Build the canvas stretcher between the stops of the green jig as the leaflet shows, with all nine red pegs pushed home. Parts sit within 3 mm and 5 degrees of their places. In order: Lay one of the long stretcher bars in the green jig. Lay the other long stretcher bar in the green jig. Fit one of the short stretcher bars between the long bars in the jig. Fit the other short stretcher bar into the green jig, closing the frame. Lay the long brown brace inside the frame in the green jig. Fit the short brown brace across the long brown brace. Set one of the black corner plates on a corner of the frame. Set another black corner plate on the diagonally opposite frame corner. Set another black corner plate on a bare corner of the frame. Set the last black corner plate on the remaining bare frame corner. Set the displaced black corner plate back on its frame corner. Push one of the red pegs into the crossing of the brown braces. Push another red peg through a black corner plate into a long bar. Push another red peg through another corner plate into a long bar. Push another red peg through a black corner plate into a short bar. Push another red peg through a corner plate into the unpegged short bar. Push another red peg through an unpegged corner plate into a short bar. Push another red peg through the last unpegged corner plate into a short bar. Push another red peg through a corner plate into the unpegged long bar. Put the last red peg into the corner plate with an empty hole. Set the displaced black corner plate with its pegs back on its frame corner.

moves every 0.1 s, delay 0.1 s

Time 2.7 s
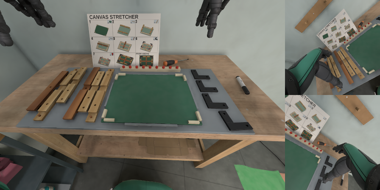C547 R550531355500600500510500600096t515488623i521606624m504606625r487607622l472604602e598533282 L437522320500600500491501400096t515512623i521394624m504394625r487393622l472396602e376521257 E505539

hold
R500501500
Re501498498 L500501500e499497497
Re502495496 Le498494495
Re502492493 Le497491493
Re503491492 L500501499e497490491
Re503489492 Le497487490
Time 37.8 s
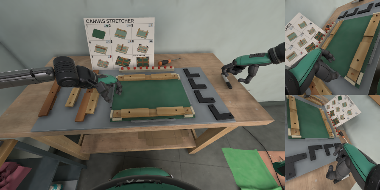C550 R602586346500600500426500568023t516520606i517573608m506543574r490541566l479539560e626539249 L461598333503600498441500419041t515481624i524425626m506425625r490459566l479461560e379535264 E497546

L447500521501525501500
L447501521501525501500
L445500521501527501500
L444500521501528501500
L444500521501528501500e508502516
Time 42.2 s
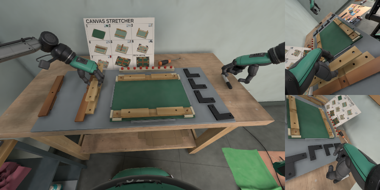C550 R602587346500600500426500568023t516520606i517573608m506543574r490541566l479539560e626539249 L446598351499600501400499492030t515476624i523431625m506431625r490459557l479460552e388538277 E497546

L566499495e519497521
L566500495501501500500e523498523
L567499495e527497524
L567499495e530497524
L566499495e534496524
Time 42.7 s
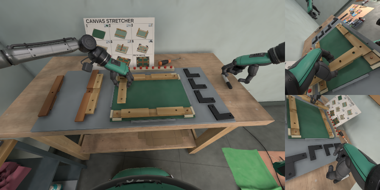C550 R602586346500600500426500568023t516520606i517573608m506543574r490541566l479539560e626539249 L482598348499600502400499493030t514476624i523431625m506431625r490458556l478459551e401536290 E497546

L566500495501500499500e538496523
L566499496e543496522
L566499496e545498519
L566499496502500500500e549499517
L566499496e552499513
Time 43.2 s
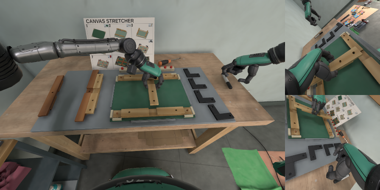C550 R602586346500600500426500568023t516520606i517573608m506543574r490541566l479539560e626539249 L513598346499600502400500493030t514476624i523431625m506431625r490458556l478459551e419535299 E497546

L566499496e555500509
L562501496501501499500e555503505
L555504496e550511501
L542509497e538519498
L524516499e523524497
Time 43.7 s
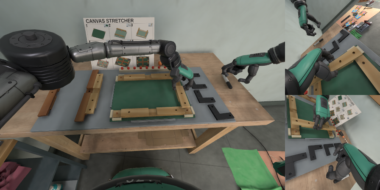C550 R602586346500600500426500568023t516520606i517573608m506543574r490541566l479539560e626539249 L547600344499600503400499494030t514476624i523431625m506431625r490458556l478459551e452539303 E497546

L510515501e510519497
L502508501
L499502500501500500500
Lt503473491r500499499
hold
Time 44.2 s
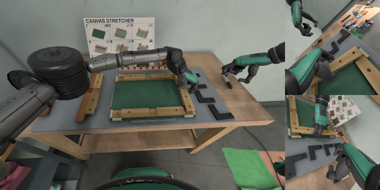C550 R602586346500600500426500568023t516520606i517573608m506543574r490541566l479539560e626539249 L550604344499600504400500494030t514476624i523431625m506431625r490458556l478459551e455544302 E497546

L500499500
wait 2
L500503500500500499500
L500507500499499499500e499510499
L500509500e500513498
L500508500e500511498
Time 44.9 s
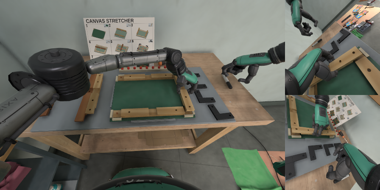C550 R602586346500600500426500568023t516520606i517573608m506543574r490541566l479539560e626539249 L550606344500600503400501493030t514476624i523431625m506431625r490457556l478459551e455547302 E497546

hold
L500501499
hold
hold
hold
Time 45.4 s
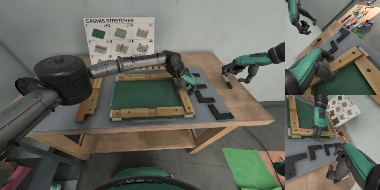C550 R602586346500600500426500568023t516520606i517573608m506543574r490541566l479539560e626539249 L550608344500600503400500493030t514476624i523431625m506431625r490457556l478459551e455548302 E497546

hold
L500500499
L500501497
L499501496
L498501498
L498501499
L497501499
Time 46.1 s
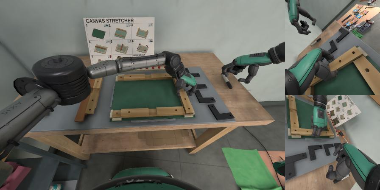C550 R602586346500600500426500568023t516520606i517573608m506543574r490541566l479539560e626539249 L550608343500600503400501493030t514476624i523431625m506431625r490457556l478459551e454548302 E497546

hold
L498501501
L499500502t504473491
L499500503
hold
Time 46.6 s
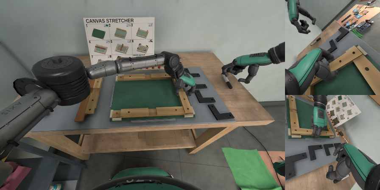C550 R602586346500600500426500568023t516520606i517573608m506543574r490541566l479539560e626539249 L549609344500600503400500493030t515476624i524431625m506431625r490457556l478459551e453549302 E497546

L500500500
L501500499
hold
L501500499
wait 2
L500501499
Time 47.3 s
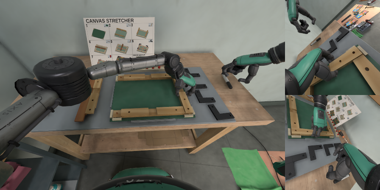C550 R602586346500600500426500568023t516520606i517573608m506543574r490541566l479539560e626539249 L550609344500600503400500493030t515476624i524431625m506431625r490457556l478459551e454549302 E497546

L500502500
L500503500
L500503500
hold
hold
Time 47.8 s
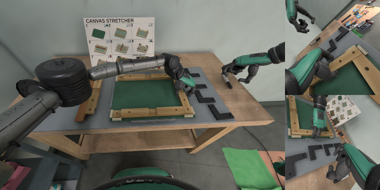C550 R602586346500600500426500568023t516520606i517573608m506543574r490541566l479539560e626539249 L550610344500600503400501493032t515477624i524430626m506430625r490457556l478459551e454550302 E497546

hold
Lt502486497i499508499m500508498
Lt500499500i500500501m500501500
Lt500501500i500499500m500499500
Lt500501500i500498500m500498500
Lt500501499i500498499m500498499
Lt500502500i500497500m500497500
Lt500504500i500497500m500497500
Li500498500r500500501l500500501
L500492499t500502500r500501504l500500503
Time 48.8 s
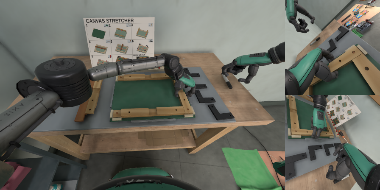C550 R602586346500600500426500568023t516520606i517573608m506543574r490541566l479539560e626539249 L550610344500600503400500493040t515481624i524426625m506426625r490457556l478459551e454550301 E497546

L499478500l500501503
L488469500t500499500r500502506l501502506
L469470500499500500500r500500504l501501503
L451478500r500499503l500500503e451487502
L441489500r500500502l500500502e444492497
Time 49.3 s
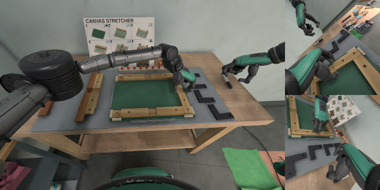C550 R602586346500600500426500568023t516520606i517573608m506543574r490541566l479539560e626539249 L544600344500600503400500493041t515481624i524426625m506425625r490459562l478460556e446545303 E497546

L437498500r500500502e443498492
L437501500e448501489
L437501500r500501501l501500501e449503484
L437500500498500501500r500501501e453502481
L437501500e457502479
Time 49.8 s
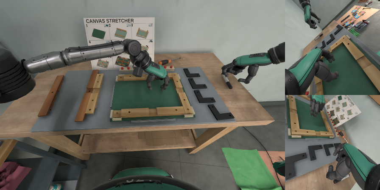C550 R602586346500600500426500568023t516520606i517573608m506543574r490541566l479539560e626539249 L508597344501600503400501493041t515481624i524426625m506425625r490459565l478460559e413544296 E497546

L437501500l500501501e459501476
L436501500r500500501e461501474
L436500500e465500473
L437500501e470499474
L438500501
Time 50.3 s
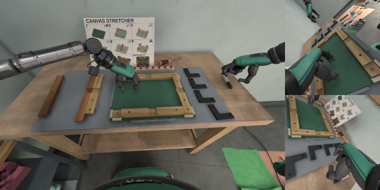C550 R602586346500600500426500568023t516520606i517573608m506543574r490541566l479539560e626539249 L475597344500600502400500493041t515481624i524426625m506425625r490460566l478461560e393544282 E497546

L437501500
L438501500499500501500
L443503501
L451508501e490500486
L465514500e494500491
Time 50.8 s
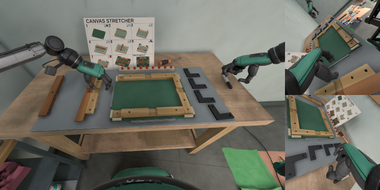C550 R602586346500600500426500568023t516520606i517573608m506543574r490541566l479539560e626539249 L443598344500600501400500493041t515481624i524426625m506425625r490460566l478461560e383544270 E497546

L481518500
L493516500
L498509500
hold
hold
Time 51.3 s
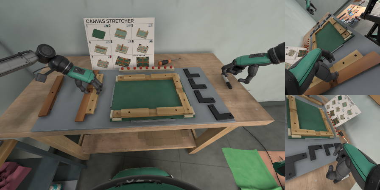C550 R602587346500600500426500568023t516520606i517573608m506543574r490541566l479539560e626539249 L436605344499600501400499493041t515481624i524426625m506425625r490460566l478461560e382546269 E497546

hold
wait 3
L501503500499500500500
L501507500
L500509500
L499507500
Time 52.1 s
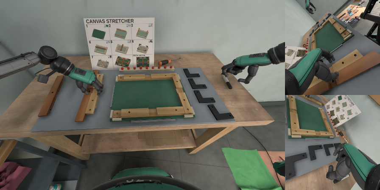C550 R602587346500600500426500568023t516520606i517573608m506543574r490541566l479539560e626539249 L436608344499600500400499493041t515481624i524426625m506425625r490460566l478461560e383547269 E497546

L497504500
L495501499
L497501499
L501502500
L503505500t501501501
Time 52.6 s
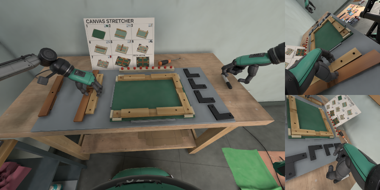C550 R602586346500600500426500568023t516520606i517573608m506543574r490541566l479539560e626539249 L435608344499600500400499493041t515481624i524426625m506425625r490460566l478461560e382547269 E497546

L503507500
L502511500
L501513500
L500514499
Lt499496500
